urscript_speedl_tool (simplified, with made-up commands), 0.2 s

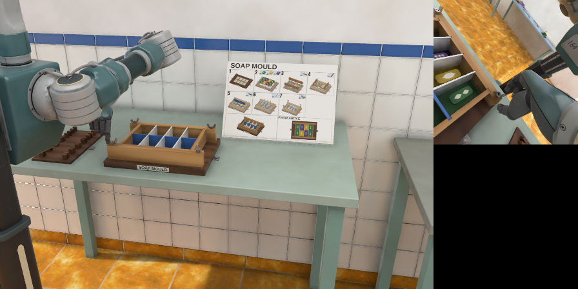R -368 571 1315, 0 100 -2, 21 -2 -98, 20, tips 15 24 124, 14 74 124, 7 44 69, -10 41 61, -22 40 55. Base. Camera 669, 0 42 91, 100 1 0

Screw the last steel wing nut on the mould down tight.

speedl(in_tool([0.001, -0.013, 0.000, 0.11, 0.02, 0.00]), a=5)
rq_move(200)
set_thumb([0.000, 0.000, 0.000])
set_index([0.001, -0.010, 0.006])
set_middle([0.004, -0.002, 0.018])
set_ring([0.000, 0.001, 0.005])
set_little([-0.004, 0.006, -0.001])
set_base([0.000, 0.000, 0.00])
